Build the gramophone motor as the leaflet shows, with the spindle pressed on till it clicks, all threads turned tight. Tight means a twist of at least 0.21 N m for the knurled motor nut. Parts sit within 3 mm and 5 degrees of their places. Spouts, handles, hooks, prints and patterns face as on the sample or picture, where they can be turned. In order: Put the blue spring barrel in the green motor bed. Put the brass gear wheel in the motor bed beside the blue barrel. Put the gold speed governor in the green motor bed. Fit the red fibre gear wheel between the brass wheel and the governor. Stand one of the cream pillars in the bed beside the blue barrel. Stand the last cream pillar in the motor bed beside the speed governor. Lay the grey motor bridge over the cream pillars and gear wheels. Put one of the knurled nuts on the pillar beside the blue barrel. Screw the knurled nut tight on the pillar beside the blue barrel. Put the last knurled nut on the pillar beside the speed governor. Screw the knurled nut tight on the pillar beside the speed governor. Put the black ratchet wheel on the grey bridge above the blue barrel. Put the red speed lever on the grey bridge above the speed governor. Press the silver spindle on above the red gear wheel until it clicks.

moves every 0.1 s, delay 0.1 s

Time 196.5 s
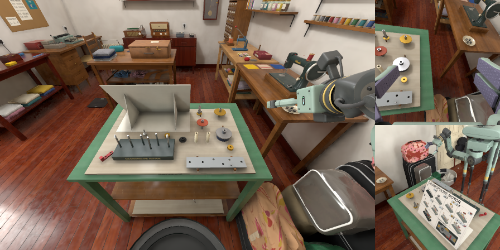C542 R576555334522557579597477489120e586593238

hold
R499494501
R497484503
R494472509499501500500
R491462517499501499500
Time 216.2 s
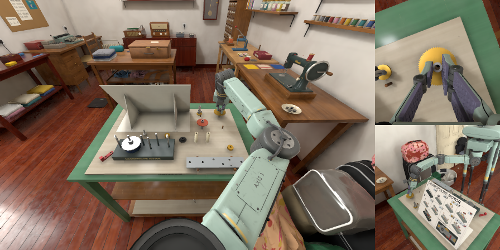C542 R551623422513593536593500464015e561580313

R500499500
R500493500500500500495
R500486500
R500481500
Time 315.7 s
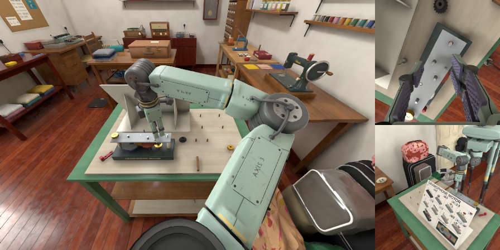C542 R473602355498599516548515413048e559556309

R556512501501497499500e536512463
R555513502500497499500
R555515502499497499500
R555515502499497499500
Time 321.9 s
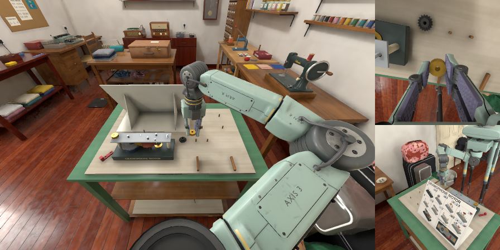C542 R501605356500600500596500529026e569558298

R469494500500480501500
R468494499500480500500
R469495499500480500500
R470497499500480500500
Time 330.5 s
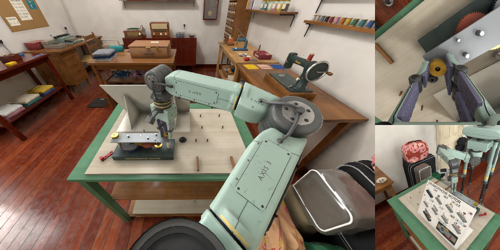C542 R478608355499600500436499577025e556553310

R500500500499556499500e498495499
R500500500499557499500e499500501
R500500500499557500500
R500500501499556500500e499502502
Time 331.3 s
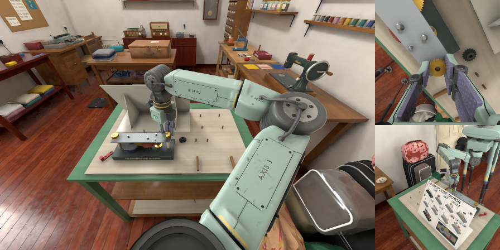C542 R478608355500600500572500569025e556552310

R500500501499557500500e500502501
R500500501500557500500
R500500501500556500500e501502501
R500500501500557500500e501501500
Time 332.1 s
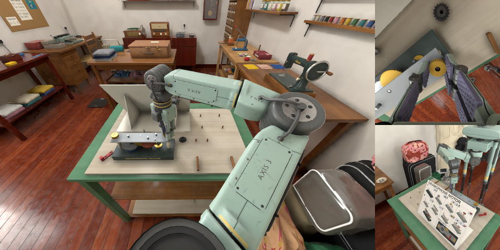C542 R478608356500600500566500425025e556551310

R500500501500556500500
R500500501500548500500e498491497
R500500501500538500511
hold
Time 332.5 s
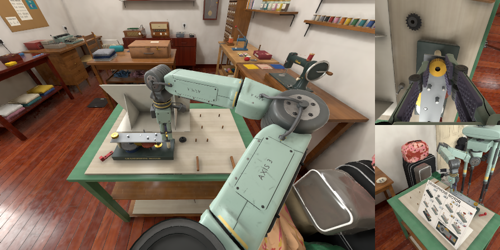C542 R478608356500600500493500400025e555549309

R500500501500500500500
R500499500500484500500
R500500500500472500500
R500500500500459500500
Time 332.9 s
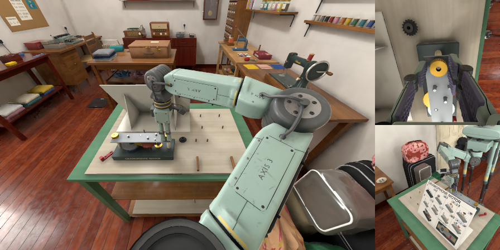C542 R478608356499600500510500401036e556550309

R500500500500449500500
R499500500500444500500
R500500500500444500500e501521508
R500500499500444500500
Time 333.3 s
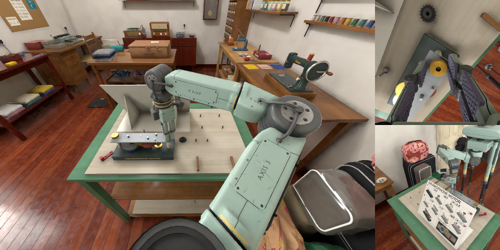C542 R478608356499600500569500428036e556557312

R500501499501444500500
R499501499501443500500
R500500500500443500500e500500500
R500500500500444500500
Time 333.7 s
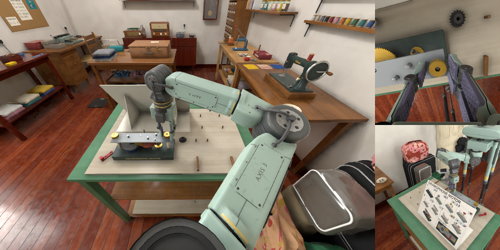C542 R478608356499600500599501511036e557562314

R501499500500445500500e500503501
R500500500500444500500e500499500
R500500500501444500500
R500500499501444500500e501497498
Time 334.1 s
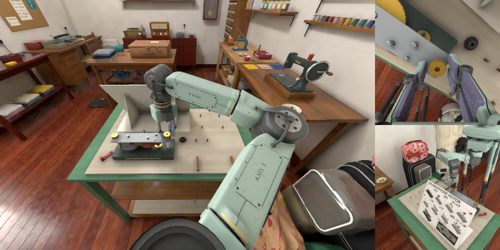C542 R478608356500600500569500572036e557563314

R501501500500444500500e501497498
R501500500500443500500
R500500500500444500500e501498499
R500500500500444500500e500497499
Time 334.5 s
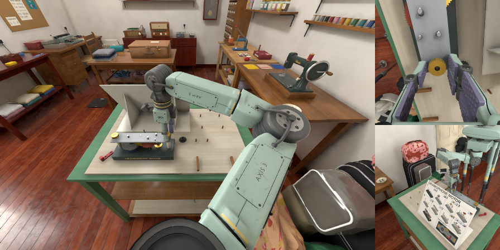C542 R478608356499600500496500600036e557562314

R501499500500443500500
R500500500500444501500e500501500
R500500501500443500500e501498499
R500500500501444500500e500500500
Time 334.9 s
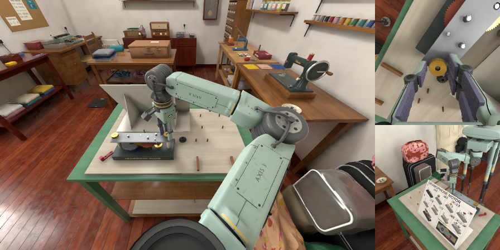C542 R478608356499600500418500558036e557562313

R500500500501444500500e500498499
R500500501500444500500
R500500501500444500500e499503502
R500501501500443500500e499497500
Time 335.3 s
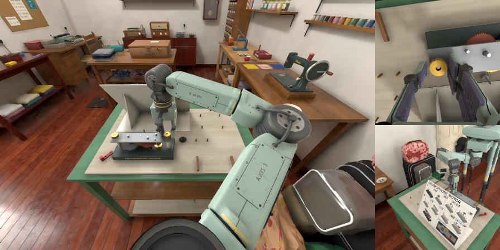C542 R478608356499600500402499481036e557563314

R500500500501445500500
R500499499501451500500
R500500500500463500500
R500500500500479500500
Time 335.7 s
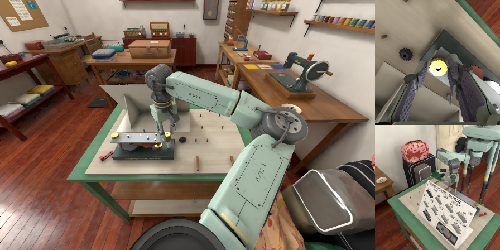C542 R478608356499600500432500427036e557565314

R500500500500492500500
R500500500
hold
R500501500500501500463
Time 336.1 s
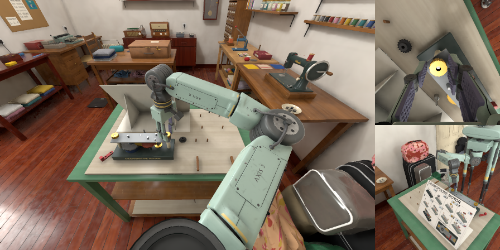C542 R478608356499600500442500419036e557566315

R500500500500503500500
R500500500500508500500
R500500500500518500500
R500500501500529500500e501488496
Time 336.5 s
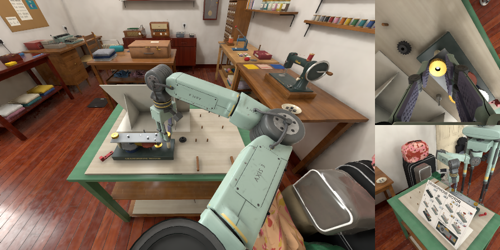C542 R478608356499600500428499431026e557565314

R500500500500541500500
R500500500500550500500
R500500500499556500500
R500500500499557500500
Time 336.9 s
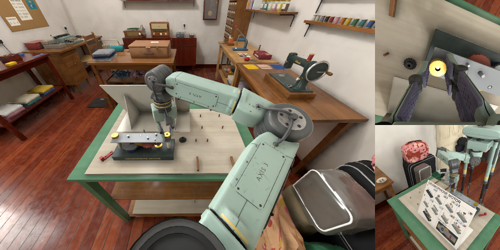C542 R478608356499600500401499486026e557559312

R500500500500556500500
R500500500500557500500
R500500500500557500500e498489496
R500500500499556500500e498495499
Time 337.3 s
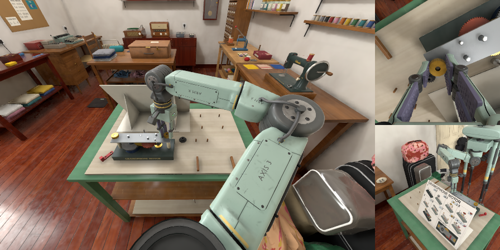C542 R478608356499600500428499569025e556552310

R499500500499557500500e499496499
R499500500500557500500e499500501
R499500500500557499500
R499500500499556500500e499502502
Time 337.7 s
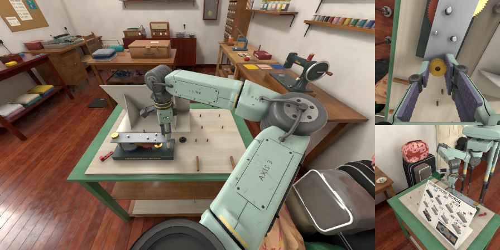C542 R478608355499600500489500599025e556551309

R499500501499557500500e499501501
R499500501499557500500e500506503
R499500501499556500500e500501501
R499500501500557500500e500501501
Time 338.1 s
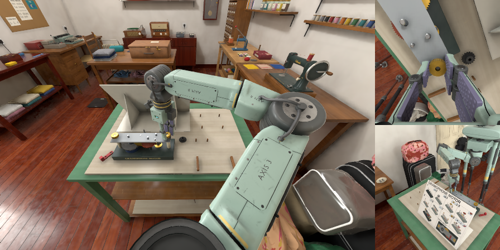C542 R478608355500600500565500576025e556552310

R499500501500557500500e501501500
R499500501500558500500e500499500
R500500501500557500500e500500500
R500500501500557500500e499497499
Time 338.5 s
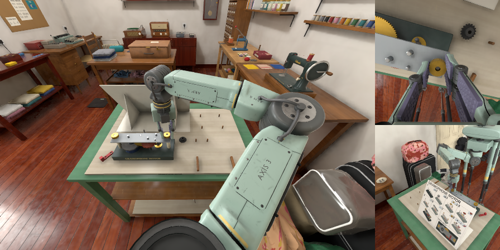C542 R478608356500600500600500496025e556552310

R500500501500557500500e500503501
R500500501500557500500e500499500
R500500501499557500500e500501501
R500500501500556500500e500500500
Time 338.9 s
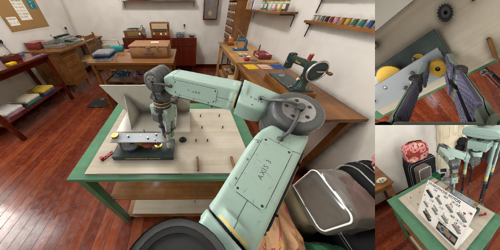C542 R478609356500600500572500431025e556552310

R500500501500556500500
R500500501500555500500e499494498
R500500501500549500500e500500500
R500500501500538500511
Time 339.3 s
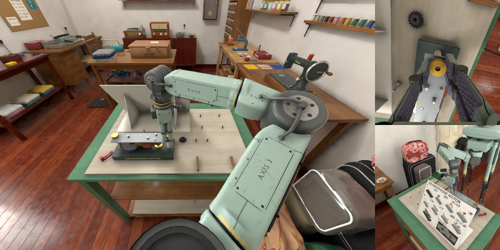C542 R478608356499600500498500400025e556551310

hold
R500500501500501500500
R500501500500484500500
R500500500500471500500
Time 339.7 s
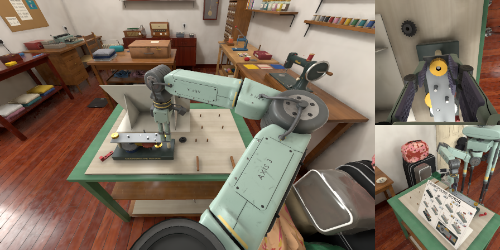C542 R478609356499600500502500400037e556551310

R500500500500459500500e502517506
R500500500500449500500
R500501500500444500500
R500500499500444500500
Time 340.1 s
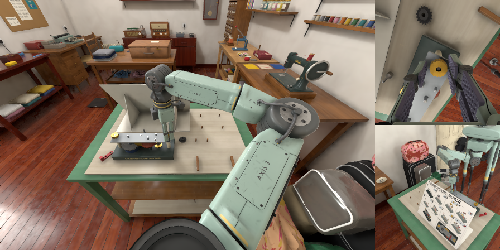C542 R478608356499600500561500420037e556557312

R500500499500444500500
R500500499500443500500
R499500500501444500500e500502501
R500500500501443500500
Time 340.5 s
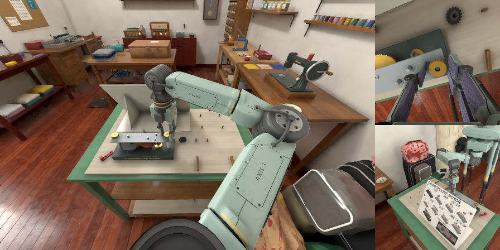C542 R478608356499600500600501499037e557562314

R500500500500444500500e500503501
R500501500500445500500e500498499
R500500500500443500500
R501499499501443500500e501499499
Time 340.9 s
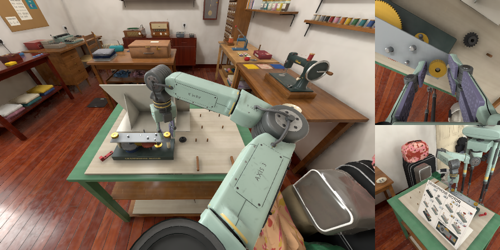C542 R478608356500600500570500572037e557562314

R500500500500443501500e501498499
R501500500500444500500
R500500500500443500500e500500500
R500501500500444500500e500498499
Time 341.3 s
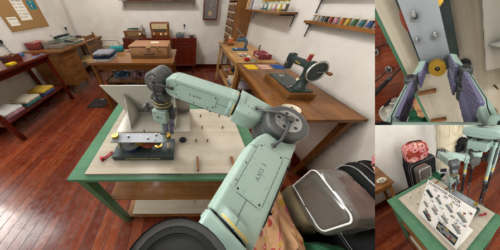C542 R478609355500600500497500600037e557563314

R501500500500444500500
R501500500501443500500e500498499
R500500500501444500500e500497499
R500499500500444500500
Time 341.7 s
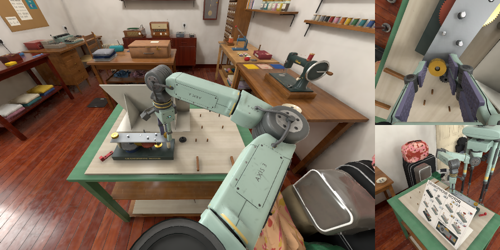C542 R478608356500600500426500567037e557562313

R500500500500444500500e500499500
R500501501500443500500e500497499
R500500500500445500500e500500500
R500500501500444500500e500497499
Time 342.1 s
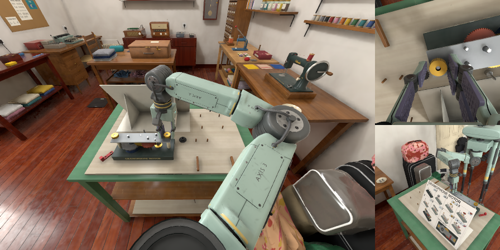C542 R478608356500600500400499492037e557563314

R500500501500443500500
R500500500500445500500
R499500500500452501500
R500500500500461500500
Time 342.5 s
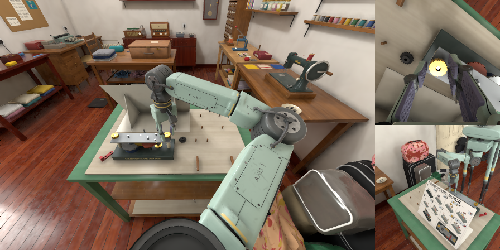C542 R478608356499600499431499428037e557566315

R500500500501478500500
hold
R500500500500499500500
hold
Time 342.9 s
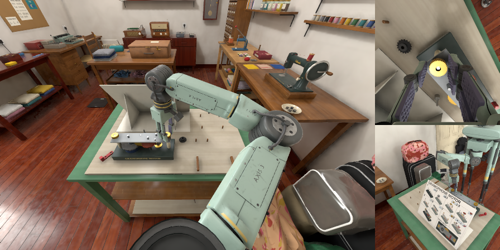C542 R478608356499600500441500419037e557567315

hold
R500500500500504500463
R500500500500508500500
R500500500500518500500
R500500499500528500500
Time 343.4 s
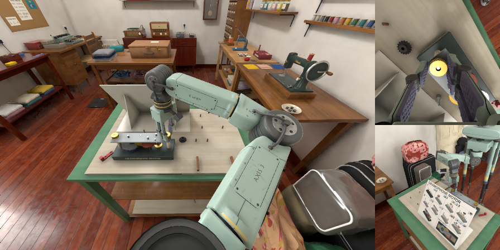C542 R478608356499600500431499427026e557566315

R500500500500541500500
R500500500500550500500e501482494
R500500500500555500500
R500500500499557500500
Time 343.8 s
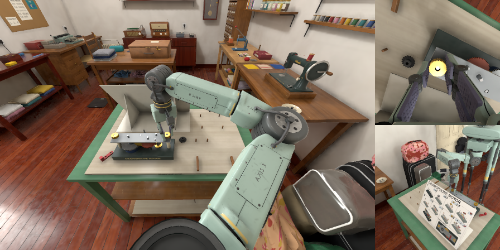C542 R478609356499600500401499486026e557560313

R500500500499557500500
R500500500499557500500
R500500500500555500500
R499500500500556500500e498489496
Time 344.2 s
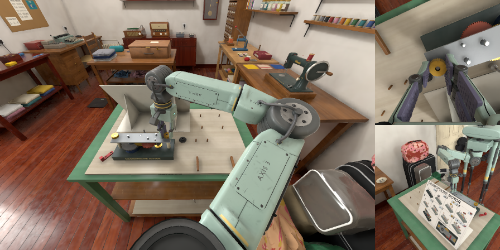C542 R478609356499600500421499561025e556553310

R499500500499557499500e498495499
R499500500499556500500e499502502
R499500500499557500500e500503502
R499500500499556500500e499499501
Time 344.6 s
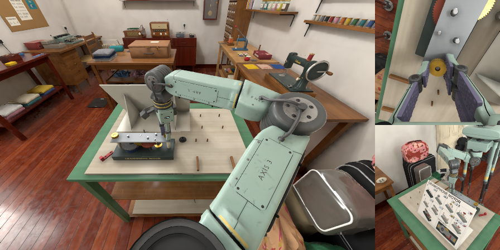C542 R478609355499600500491500600025e556552310

R499500500499556500500e499501501
R499500500499557500500e498497500
R499500501499557500500e499503502
R499500501499555500500e499500501
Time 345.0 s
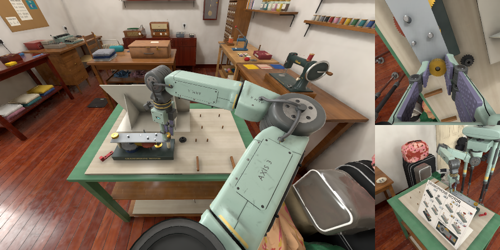C542 R478609355500600500565500576025e556552310

R499500501500556500500e499502502
R499500501500557500500e500501501
R499500501500557500500e500499500
R499500501500557500500e500502501
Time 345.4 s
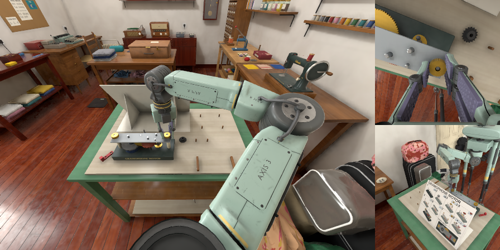C542 R478609355500600500600500505025e556552310

R499500501500556500500
R500500501500556500500e500502501
R500500501500557500500e500500500
R500500501499556500500e500503501
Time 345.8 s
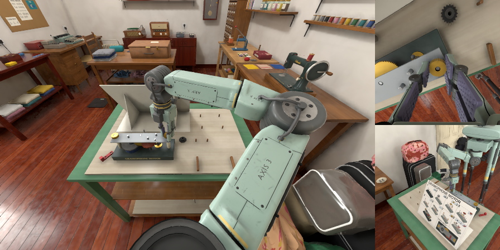C542 R478609356500600500572500431025e556552310

R500500501499556500500e499501501
R500500501500555500500
R500500501500548500500
R500500501500537500511
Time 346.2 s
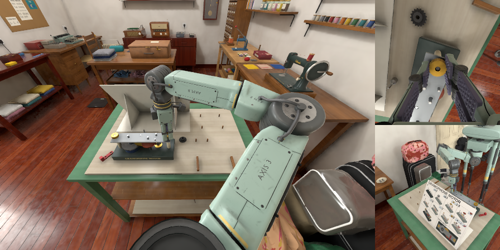C542 R478609356499600500513500401025e556549309

hold
R500500501500501500500
R500499500500484500500e501509504
R500500500500472500500
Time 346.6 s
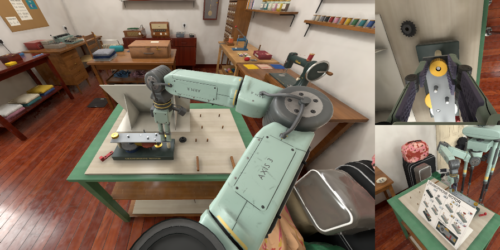C542 R478609356499600500493500400036e555549309

R500500500500459500500
R500500500500449500500
R500500499500444500500
R500500500501443500500
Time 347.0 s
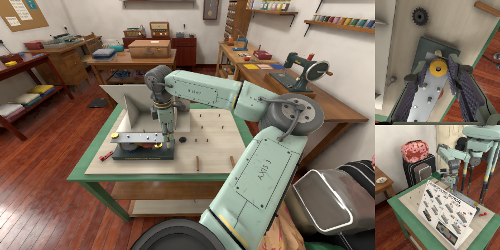C542 R478609356499600499552500415036e556555311

R500501500501443500500e501520507
R499500499500445500500
R499501499500444500500
R500500500501443500500e499502501
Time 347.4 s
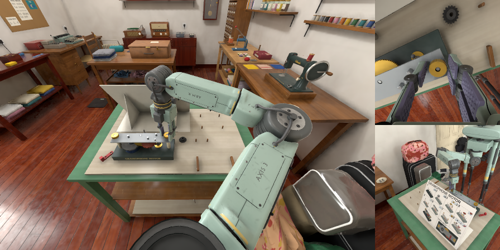C542 R477609356499600500599501489036e557563314

R501500500500444500500
R501499499500444500500e501506501
R500500500500444500500e500497499
R500501500501444500500
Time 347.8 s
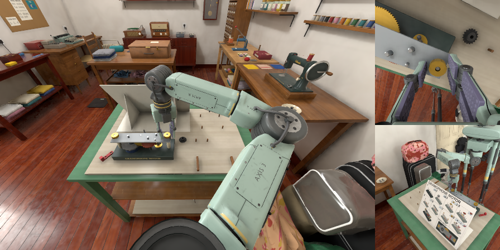C542 R478609355499600500582501557036e557563314

R500500500501444500500e500500500
R500500500500444500500e501496498
R501500500500443500500
R501500500500445500500e500503501
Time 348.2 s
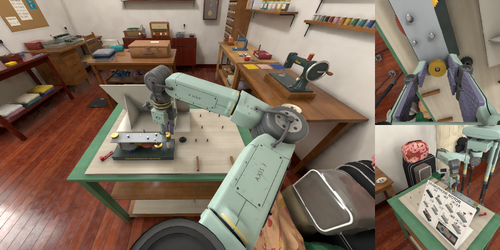C542 R478609355500600500516500599036e557563314

R500500500500444500500e500496499
R500500500500444500500
R500500500500443500500e501499499
R500500501500443500500e501498499
